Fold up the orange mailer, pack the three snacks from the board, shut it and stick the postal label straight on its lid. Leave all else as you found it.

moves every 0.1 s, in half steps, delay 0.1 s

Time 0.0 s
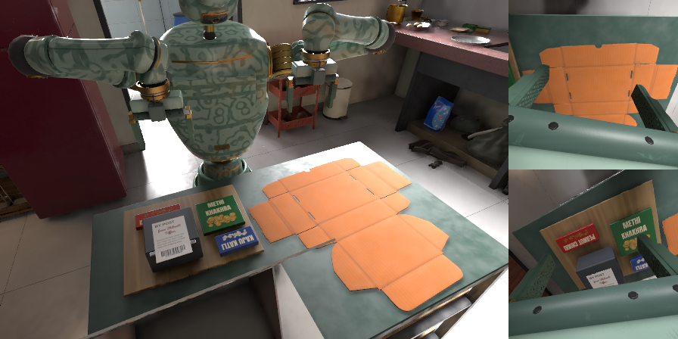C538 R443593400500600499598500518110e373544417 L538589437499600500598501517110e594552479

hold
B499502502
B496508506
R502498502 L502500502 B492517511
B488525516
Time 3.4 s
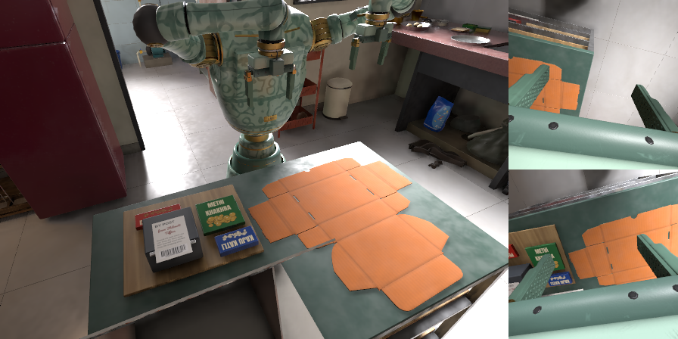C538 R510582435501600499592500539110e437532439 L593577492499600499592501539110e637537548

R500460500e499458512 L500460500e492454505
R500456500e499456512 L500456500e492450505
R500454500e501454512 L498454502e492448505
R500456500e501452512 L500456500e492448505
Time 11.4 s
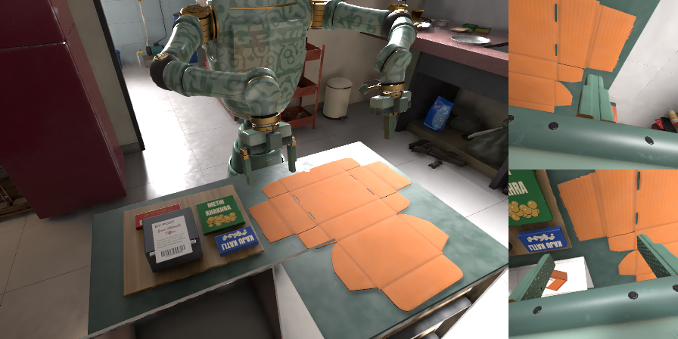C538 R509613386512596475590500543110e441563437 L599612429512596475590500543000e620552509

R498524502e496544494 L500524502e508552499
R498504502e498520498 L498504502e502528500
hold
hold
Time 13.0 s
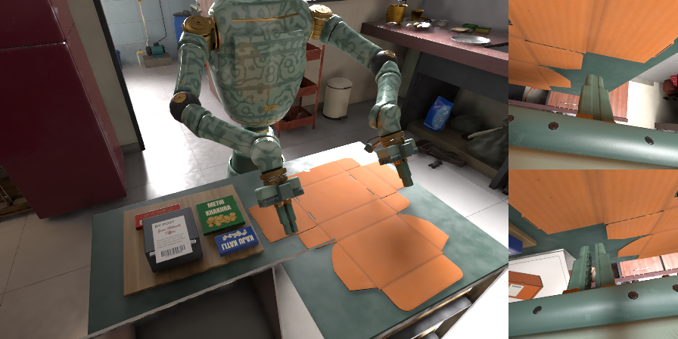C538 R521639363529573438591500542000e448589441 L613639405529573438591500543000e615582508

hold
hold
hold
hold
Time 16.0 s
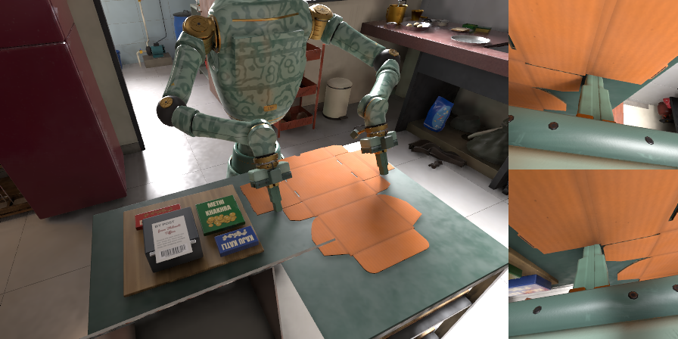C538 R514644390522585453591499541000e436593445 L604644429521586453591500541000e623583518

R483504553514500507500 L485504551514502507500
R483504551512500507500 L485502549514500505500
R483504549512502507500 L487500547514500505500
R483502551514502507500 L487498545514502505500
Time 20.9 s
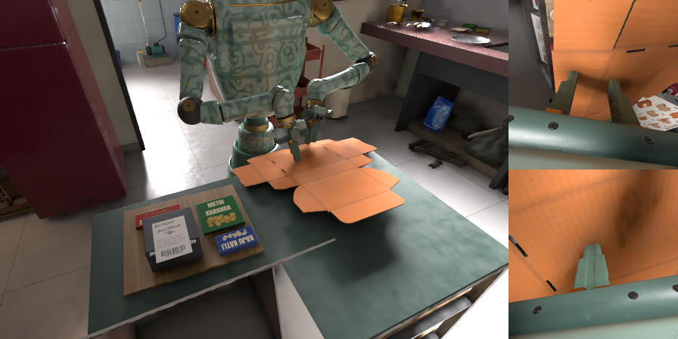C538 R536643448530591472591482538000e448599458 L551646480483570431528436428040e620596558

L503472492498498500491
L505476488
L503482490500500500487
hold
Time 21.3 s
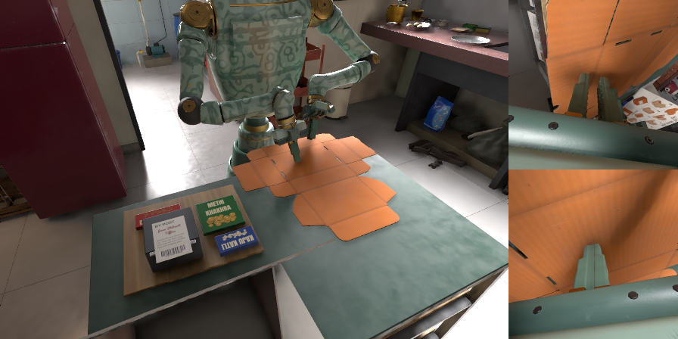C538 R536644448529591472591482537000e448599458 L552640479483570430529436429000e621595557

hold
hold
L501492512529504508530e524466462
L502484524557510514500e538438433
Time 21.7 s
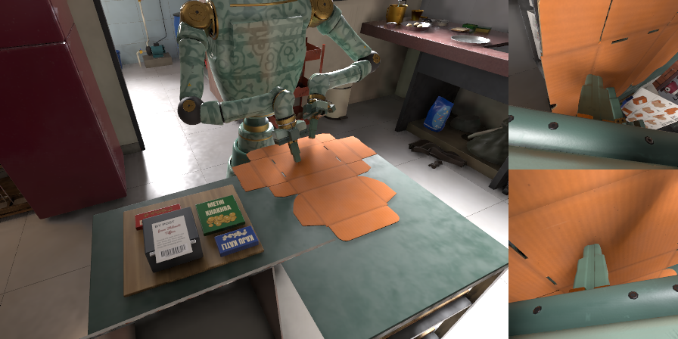C538 R536644448529591472591482537000e448599458 L552640479483570430528436429000e621594557

L502480530563512514540e534434436
L502484532545508513540
L502494532527502510540
L502506526516498507515
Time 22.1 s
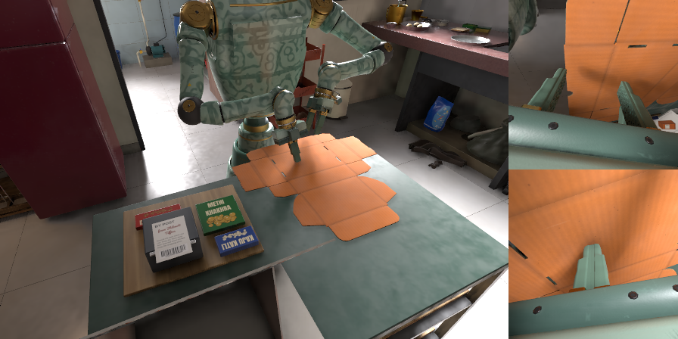C538 R536644448529591472591482537000e448599458 L553636485471588462528470409080e628583547

L497522514500496502500
L492540501472490494500
L491546491453488489488
L499538478451492487500
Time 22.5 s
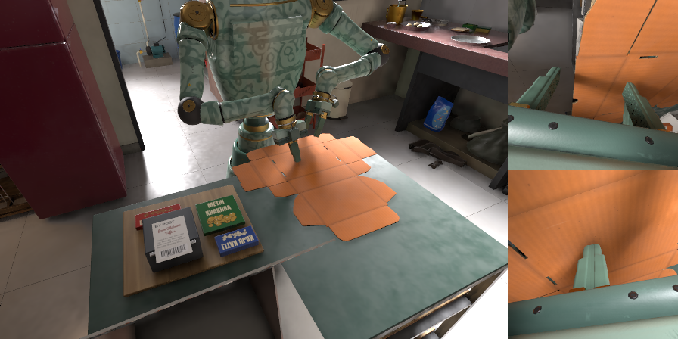C538 R536644448529591472591482537000e448599458 L552642487474585454532462413084e627586551

L508526467457498487478
L508516469469500488500
L505504478479500491460
L501488492490500497474
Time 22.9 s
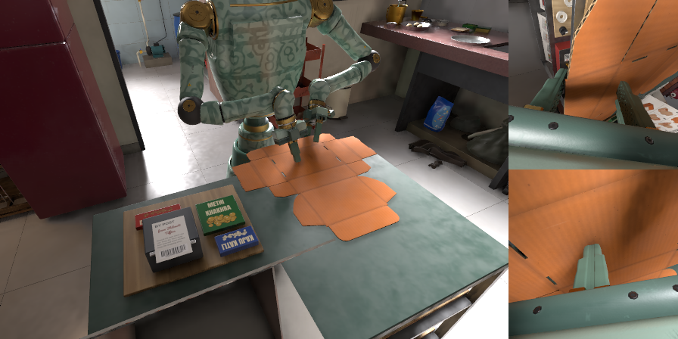C538 R536644448529591472591482537000e448599458 L553648481481572433529439427052e622594558

L500476498494500498478
L500470498
L502476496502498500490
L503474488500498500490
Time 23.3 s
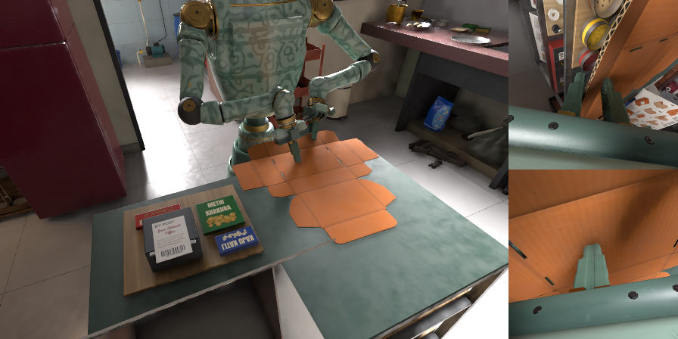C538 R536644448530591471591482538000e448599458 L553643481482569430528435429018e622594559

L503482488500500502492
L501488492500500502486
hold
hold
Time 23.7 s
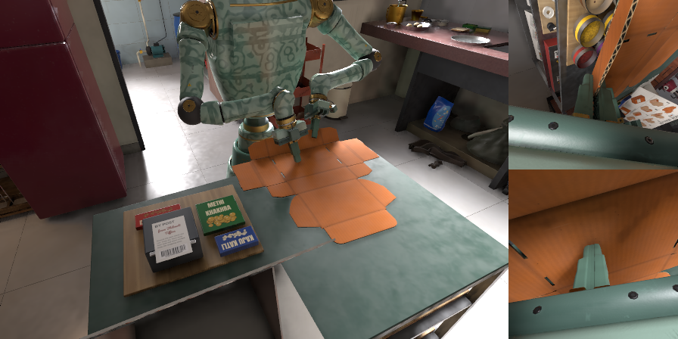C538 R536644448530591472591482537000e448599458 L554640479483569429528435430004e623592558

R486480507 L495504508
R475454510500498500540 L493502512508498503500
R466434506500492498540 L493504512520500505500
R464430500500482496540 L493506510528504504500
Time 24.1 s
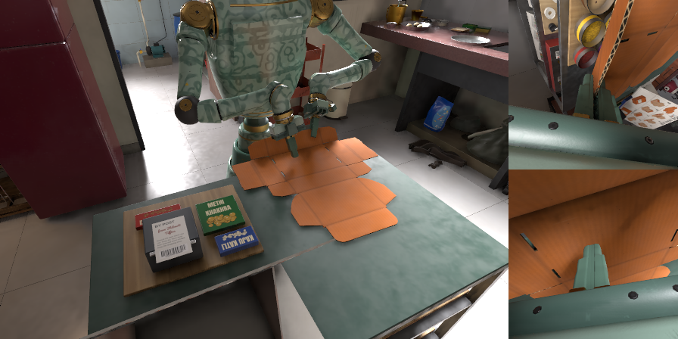C538 R533638449530591472590482539000e445598457 L553639480483570431528436428003e622593558

R461424490499470492540 L495510508510502503500
R457420483497460488540 L496516506488496501500
R455414483497456488540 L498520506484494501500
R455414483497454488540 L500524504494498500500
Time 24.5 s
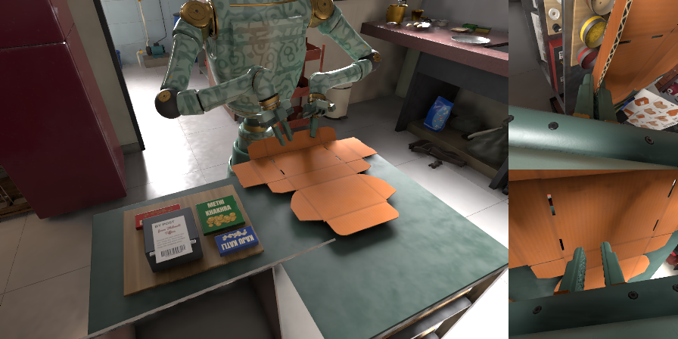C538 R524622448542588479578477558037e433590453 L552640480483569430528435429003e622593557

R455414481499454486530 L502530500500500502500
R455416481499454486500 L502534498502498502500
R457414481497454486500 L504534494500498500500e496506494
R463414482497454486500 L505534492
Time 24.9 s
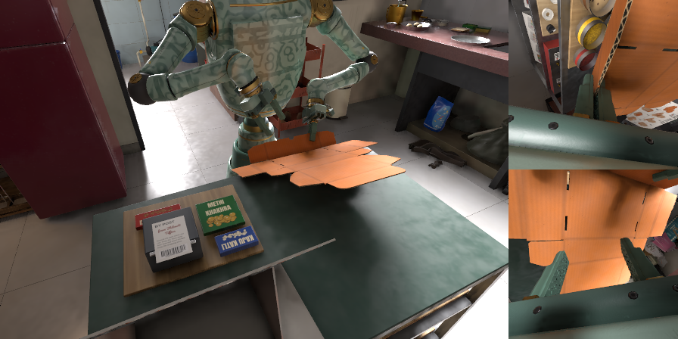C538 R515605444554584493553473580070e416578452 L552645480484567427528432432003e620595560

R479416483497452486500 L507530488500500502500
R497416482499450486500 L507526486500500502500
R507416482499450486500 L509522483498500500500
R511416483497450484500 L509518483498500500500
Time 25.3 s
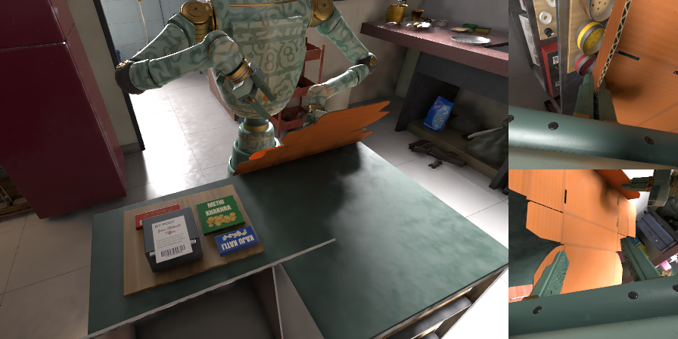C538 R511590441561579509524471593070e410569451 L553649477485566426527431433003e620596558

R509416485497450484500 L507516486498500500500
R509416487497450484500 L505512486
R509418485497450484500 L505508488498500502500
R509424485497454486500 L505504490
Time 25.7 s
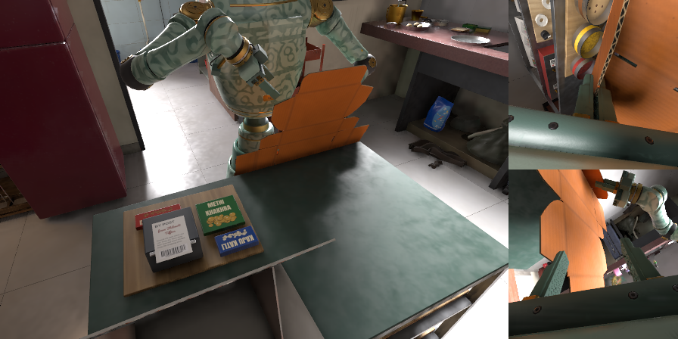C538 R513570438562571533481473594070e417564446 L555652474486564425527429434003e619597557

R505452492499470492500
hold
hold
hold
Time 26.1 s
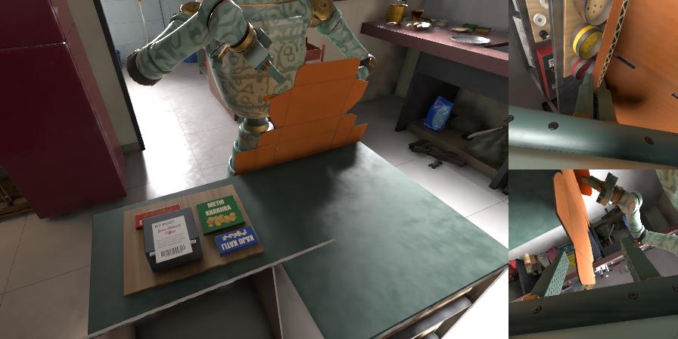C538 R514562436558569543463475589070e425559442 L555653473485564424527429435003e619598557

R500500500
hold
R515512489498502500490
R540536467498502498500
R556554468498502498484
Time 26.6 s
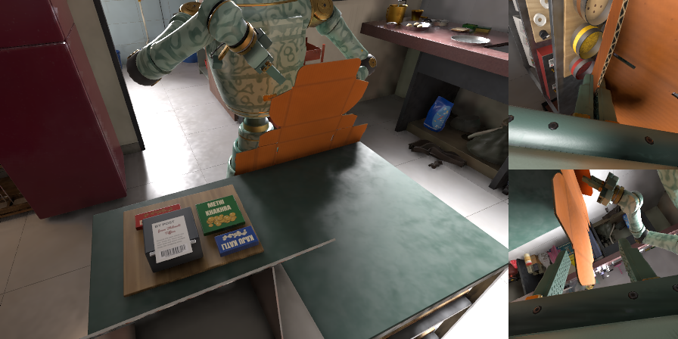C538 R514563436559569542464476590060e425559441 L555653474485564424527429435003e619597557

R556556496
R549554521500502500490
R544552531e527544508
R536542526
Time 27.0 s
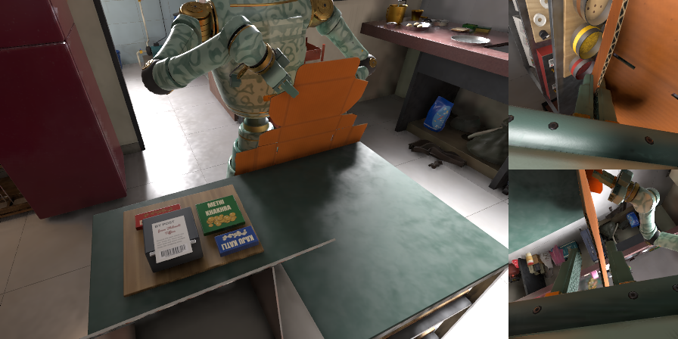C538 R525574434559569542464476590034e434566441 L555653473485564425527429435003e619597557

R521524515
R509510507
hold
hold
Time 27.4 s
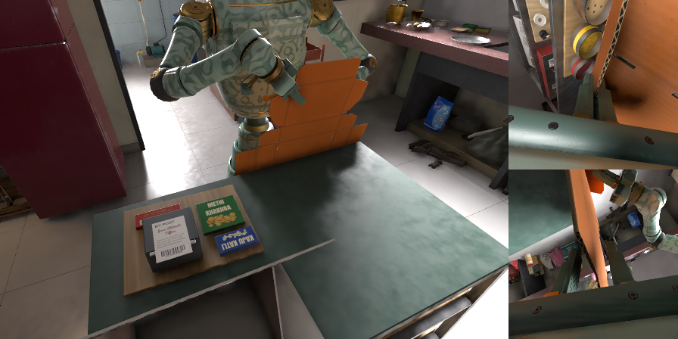C538 R531580437560569542464476590034e437571442 L555653473485564424527429435003e619597557

hold
R500500500500500500466
L502502498500500500500
hold
hold
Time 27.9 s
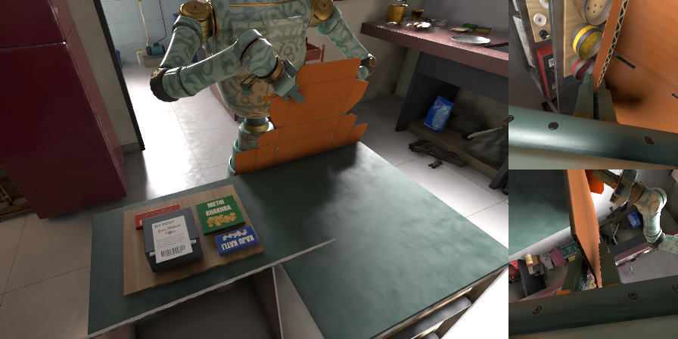C538 R531580437560569542464476590003e437571442 L555653473485564424527429435003e619597557

hold
hold
R509502481496498498500 L500494502502502502500
R516508465492498497500 L498488506504502504500
R517518461490498497500 L497480510508502503500
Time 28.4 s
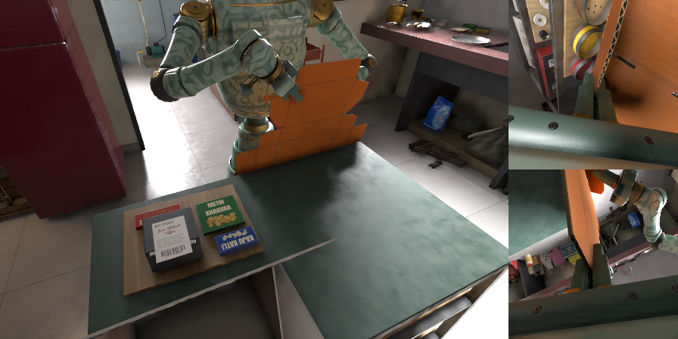C538 R531580436560569541464477590003e438571442 L555652474485564425527430434003e619597557

R514528465488500497500 L495474514508502505500
R512542469490500497500 L493468514508502505500
R510554473 L493462512510502507500
R511564481 L493456509509500507500
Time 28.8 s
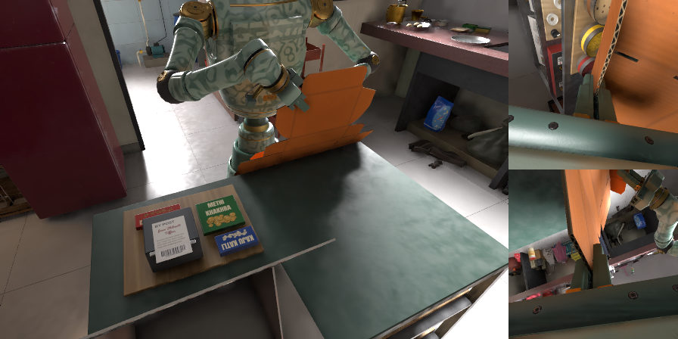C538 R534585428562569537463484592003e442573442 L554649478483571431529437428003e621595556

R509568491504498506500 L494454502506500506500
R504564500509498507500 L496460496502500506500
R501556508510498507500 L499468492502500506500
R495548520510498507500 L499478490504502504500
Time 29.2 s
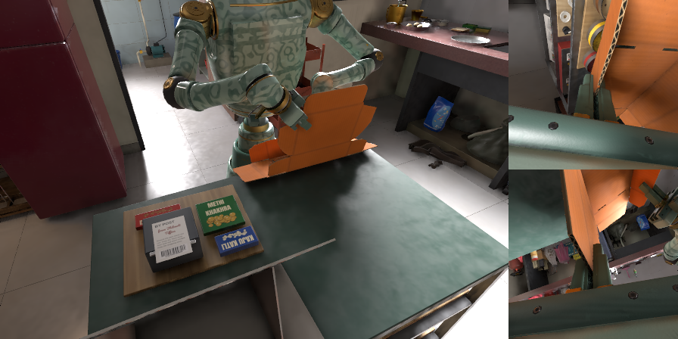C538 R536595424562569536463485592003e445578444 L553642480481576438531445422003e624591554

R492538531510498507500 L499484490506502504500
R492526529510496507500 L499492490504502502500
R495516520508496505500 L499498492
R506504502494496502500 L499498492498504502500
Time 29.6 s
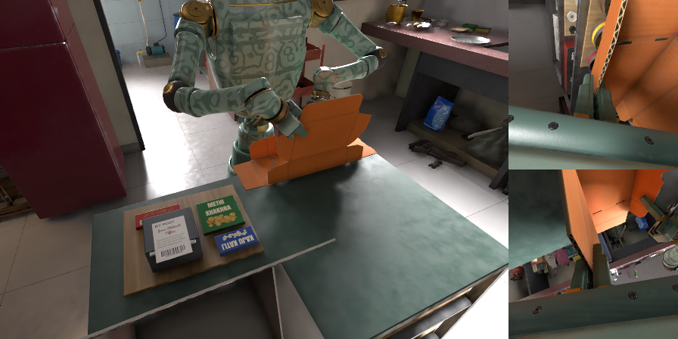C538 R534603426562568539464481591003e443582446 L553638480479580444532452418003e625589551

R513496481482496497500
R520498467486498499500 L499498492496502500500
R520504463496498502540
R518510465498500502540
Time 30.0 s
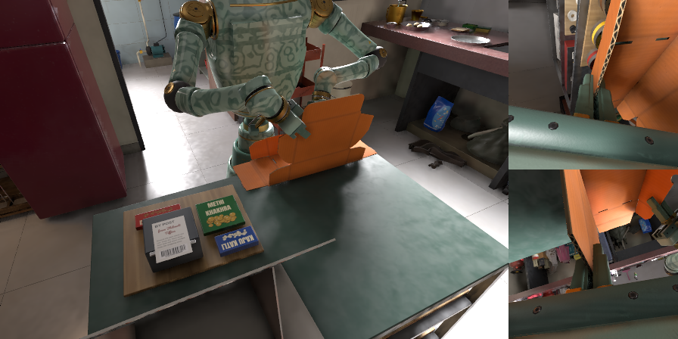C538 R536602423563570534463489592003e445582446 L553638479478580444532452419003e625589551

R514514469496500500540
R514514465496500500527
R511510459
R499492458498502500500
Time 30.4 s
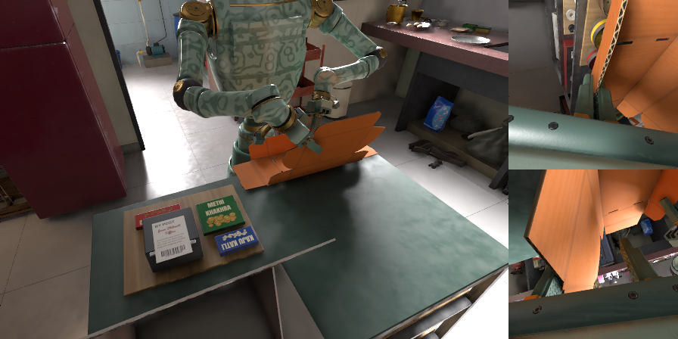C538 R540605415562570534462489592070e452579444 L553638479478579444531451419003e625589551

R481474459
R459452461
R444446464502504500460
R432468472508514501460
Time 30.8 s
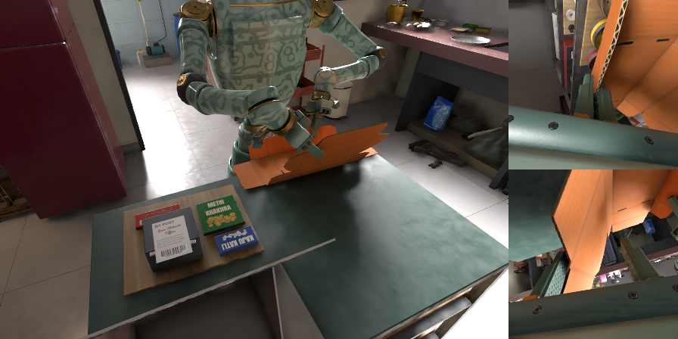C538 R536601407563571533462490592070e454574442 L553638479478579444531451419003e625588551

R425502481516526501468
R417534487524538502500
R415548489526544502500
R415556489528544502500
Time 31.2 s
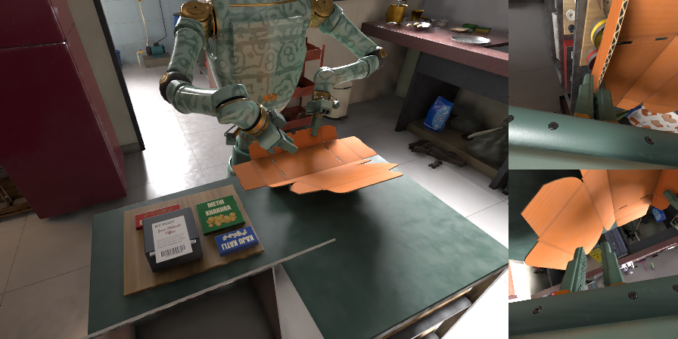C538 R521599402567568529479480596020e441575443 L553638479478580444531451419003e625588551

R419556491530544502500
R437560494534544504500
R464560498539544508500
R496564504547544509500
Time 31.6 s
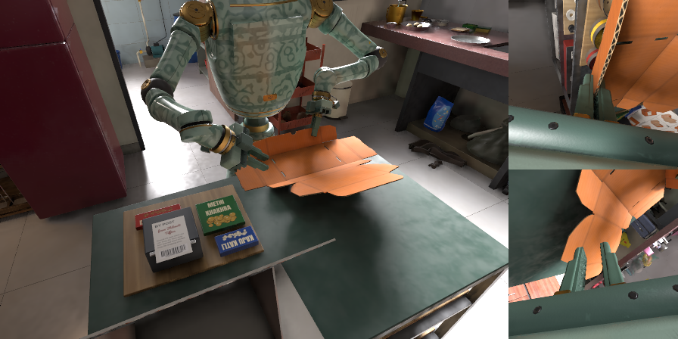C538 R505611400574564521510459590020e425581450 L553638479478580444531451419003e625588551

R521566509553542509500
R531568510557542508500
R533566510557542508500
R531566510555542508500 L500500502494498500500
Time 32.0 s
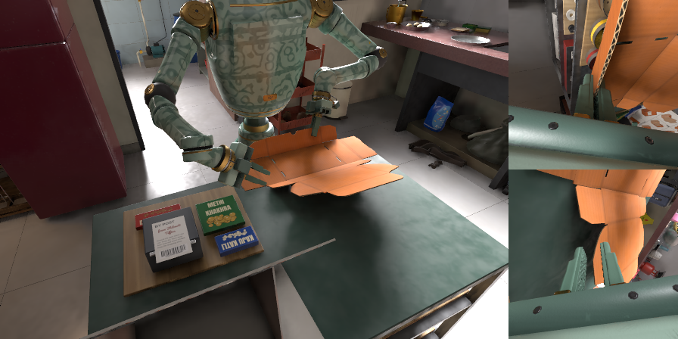C538 R507625401577561521538431561020e428586451 L553638479478580444531451419003e625589551

R529562508551540509500 L500500502490496501500
R518540507532526506500 L498498502492498501500
L498498500
R500500500
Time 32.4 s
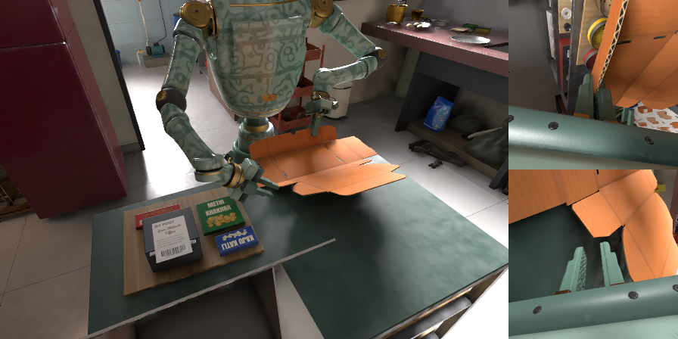C538 R513637402579558521553419524020e434590452 L553638479479577440532448421003e624590553

hold
hold
R527516508496500506480
R545528519493502514500
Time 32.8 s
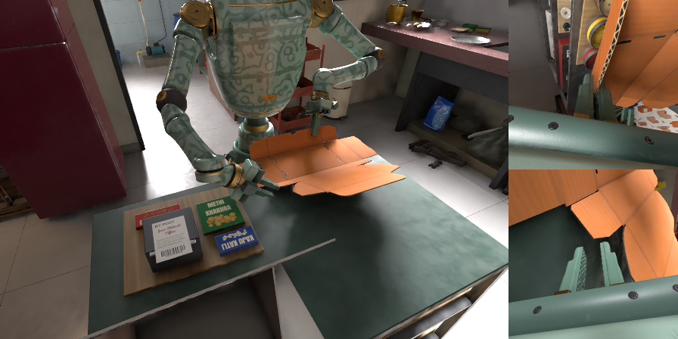C538 R513638402579558521554419522020e434590452 L553638479479577440532447421003e624590553

R530512532493498514500
R497486540497492512500
R487468553500486526500
R496458564501482544500
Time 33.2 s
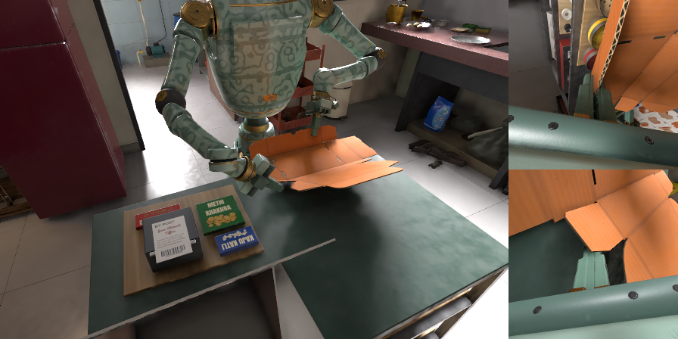C538 R517639409571567521562426527000e433590453 L553638479479577440531447421003e625589553

R520456563496486558500
R542462557488492563500
R563478544476502556500
R574496527463506547500
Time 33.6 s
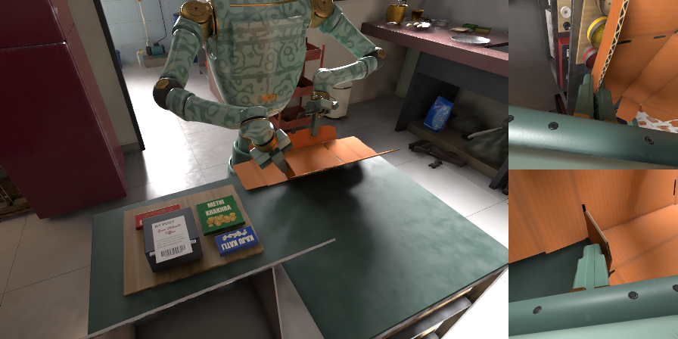C538 R521632420542588522581453534000e436580446 L553638479478577440532447422003e624590553

R575516509454508531500
R568530494453508515500
R551538485464506504500
R533536484476504502500
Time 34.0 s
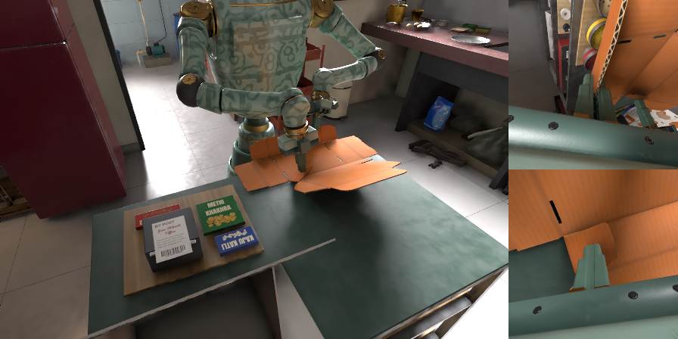C538 R537636423519598489592486538000e454576443 L553638479479577440532447421003e624590553

R513520487
R500498496
R479460509502500498500
R461426513504500498500
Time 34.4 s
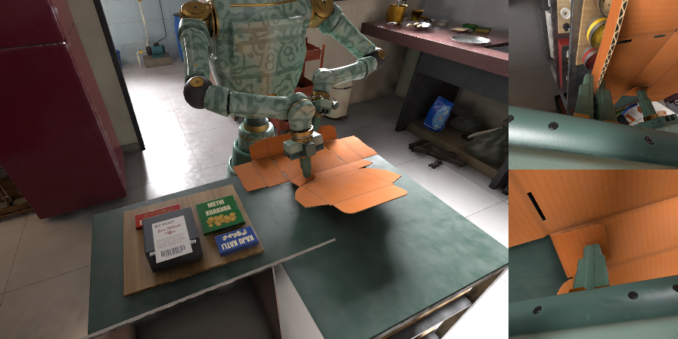C538 R540639421518597482592489537000e459578444 L553638479479577440532447421003e624590553

R463420488500500502500
R475436460493500509500
R480472441481500509500 L502500500500500500500
R478504441474502508500
